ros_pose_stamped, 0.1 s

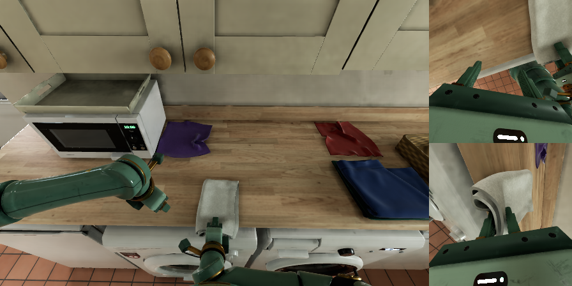R 332 -3 931, 81 -6 -59, 59 -3 81, 23. L 356 181 1069, 24 0 -97, -56 -82 -14, 80. Base. Head 0 46. Camera 99 0 1583, 70 0 -72, 0 -100 0
right_pose: {position: {x: 0.3321, y: -0.0027, z: 0.9308}, orientation: {x: 0.650, y: 0.610, z: 0.308, w: 0.332}}
right_gripper: {position: 0.0227}
left_pose: {position: {x: 0.3564, y: 0.1812, z: 1.0693}, orientation: {x: -0.947, y: 0.298, z: -0.117, w: 0.037}}
left_gripper: {position: 0.0796}
base: {forward: 0.0000, left: 0.0000, turn_left: 0.000}
head: {pan: 0.001, tilt: 0.799}

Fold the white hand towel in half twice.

right_pose: {position: {x: 0.3283, y: -0.0027, z: 0.9306}, orientation: {x: 0.649, y: 0.610, z: 0.308, w: 0.333}}
right_gripper: {position: 0.0129}
left_pose: {position: {x: 0.3564, y: 0.1814, z: 1.0692}, orientation: {x: -0.947, y: 0.298, z: -0.117, w: 0.037}}
base: {forward: 0.0000, left: -0.0002, turn_left: 0.000}
